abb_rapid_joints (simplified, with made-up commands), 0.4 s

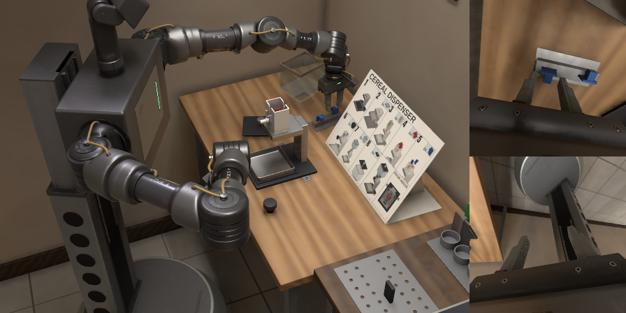R joints 95 32 -99 135 -59 21 49, 281 -115 184, -46 28 -85, -52 -85 0, 68. L joints 86 33 -137 28 -57 41 -133, 622 565 53, 2 -2 -100, -79 -61 0, 38. Torso joints 673. Base. Camera 597 -1283 1342, -14 76 -64, 99 14 -5
T_ROB_R: MoveAbsJ [95.3,31.6,-99.4,135.3,-58.7,21.0,48.6], v10, fine, tool0;
T_ROB_R: g_MoveTo 68.0;
T_ROB_L: MoveAbsJ [86.4,32.8,-137.1,28.1,-56.6,40.7,-133.2], v10, fine, tool0;
T_ROB_L: g_MoveTo 37.5;
Set_torso [672.7];
Set_base [0.0,0.0,0.0];

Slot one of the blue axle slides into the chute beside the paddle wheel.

T_ROB_R: MoveAbsJ [95.3,31.6,-99.4,135.2,-58.7,21.0,48.6], v10, fine, tool0;
T_ROB_L: MoveAbsJ [84.4,31.7,-138.9,25.5,-54.3,43.1,-132.0], v30, fine, tool0;
Set_base [-0.2,0.0,0.0];
